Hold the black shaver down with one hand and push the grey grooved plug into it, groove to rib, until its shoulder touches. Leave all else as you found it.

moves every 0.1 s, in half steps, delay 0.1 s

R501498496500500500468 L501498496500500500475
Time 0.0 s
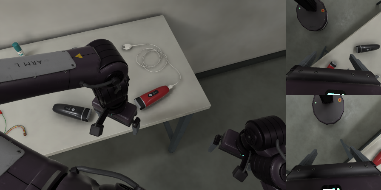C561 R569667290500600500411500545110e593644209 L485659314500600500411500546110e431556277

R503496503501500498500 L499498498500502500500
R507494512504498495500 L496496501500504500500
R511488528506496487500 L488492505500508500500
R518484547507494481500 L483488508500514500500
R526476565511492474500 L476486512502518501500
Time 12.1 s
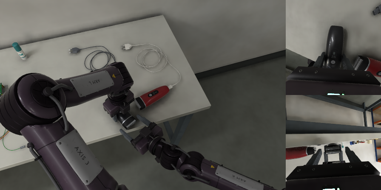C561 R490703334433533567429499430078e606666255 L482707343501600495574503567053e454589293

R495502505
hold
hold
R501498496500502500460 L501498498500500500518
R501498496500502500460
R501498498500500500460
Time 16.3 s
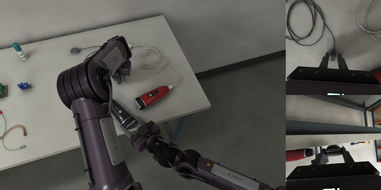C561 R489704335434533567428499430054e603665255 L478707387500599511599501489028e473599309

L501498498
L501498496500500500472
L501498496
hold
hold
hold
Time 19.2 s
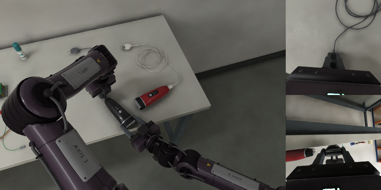C561 R489704335434533567428499430054e603665255 L462703364492599508573501568015e451595295

L507498489
L507498491
L507498491
hold
hold
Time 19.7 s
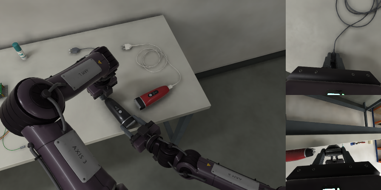C561 R489704335434533567428499430054e603665255 L463704363492599508573501568015e451595295

hold
L505498491
L508498488498500499500
L511498484497500497500
L513500483495500496500
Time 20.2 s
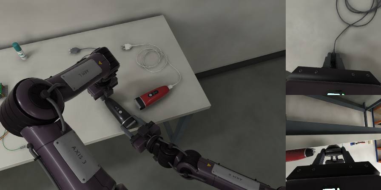C561 R489704335434533567428499430054e604665255 L464704362492599508573501568015e451595294

L515500481495500495500
L515500481493502494500
L516502479
L516502479
L515502481495500495500
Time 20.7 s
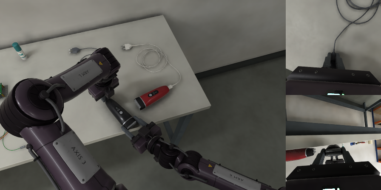C561 R490704334434533567428499430054e604665255 L465704361493600506573501568015e451595294

hold
hold
L507500489497500497500
L502498494498500499500
L498498499499500502500
R495498503500500500521 L495496503501500502500
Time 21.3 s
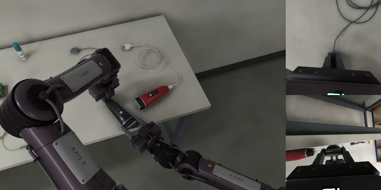C561 R490704335434533567428499430054e604665255 L465704361492599507573501568015e451595294

hold
L498496499
hold
hold
hold
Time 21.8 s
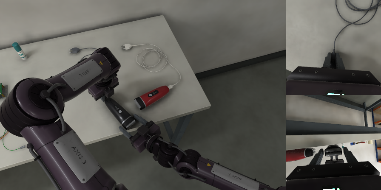C561 R489704335434533567428499430075e603665255 L465704362492599507573501568015e451594295

R503496497
R512488485 L498496499
R527478470 L495496503
R538472459 L492496506
R544470454 L490496508
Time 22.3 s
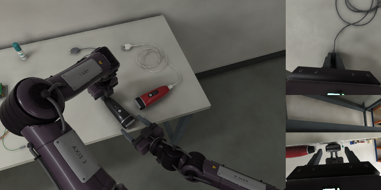C561 R493701331434533567428499430075e608665255 L464704363492599507573501568015e451594295

R538472459e548490492 L492498506
R527476468e536488495 L493498504500500500525
R514486481
hold
hold
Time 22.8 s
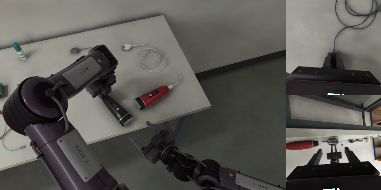C561 R500696323434533567428499430075e620663252 L462704365492599507573501568020e452595296

hold
hold
hold
hold
L501478498
L498454499
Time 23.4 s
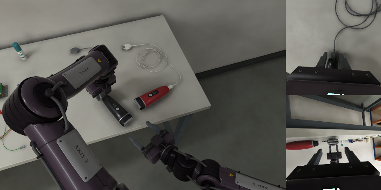C561 R500696323434533567428499430075e620663252 L462703364492599507573502568040e452595296

R503498497 L493438504
L489434509
L486442513
L489454511
L492474506
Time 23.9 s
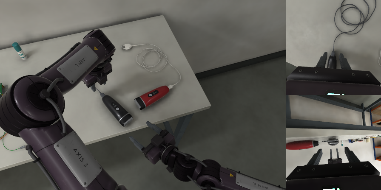C561 R501696323434533567428499430075e620663252 L459687368492599507573501568040e453588292

hold
hold
hold
hold
hold
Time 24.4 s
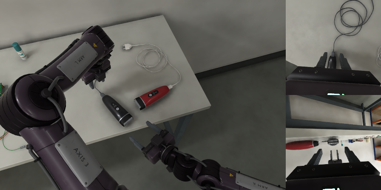C561 R501696323434533567428499430075e620663252 L458686368492599507573501568040e454588293

hold
hold
hold
hold
hold
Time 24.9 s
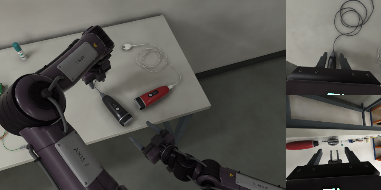C561 R501696323434533567428499430075e620663252 L458686368491599507573501568040e454588293

done
